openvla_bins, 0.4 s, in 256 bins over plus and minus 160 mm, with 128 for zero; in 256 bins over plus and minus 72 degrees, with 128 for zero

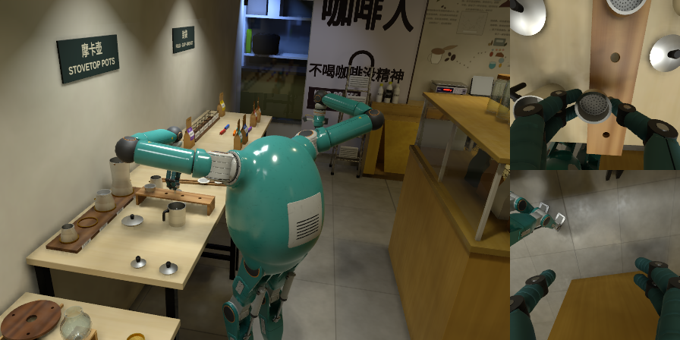R 318 -142 1987, -4 92 38, 27 -36 89, 100, tips 0 -60 145, 12 58 146, -12 58 147. L -362 65 1734, -6 93 37, 19 -35 92, 32, tips 0 25 145, 12 -24 146, -12 -25 146. Base. Camera 1734, 5 -92 -39

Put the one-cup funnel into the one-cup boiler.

128 128 128 128 128 128 204 128 128 128 128 128 128 128 128 128 76 131 79 129 122 126 36 128 128 128 128 128 128 128 128 128 128 128 128
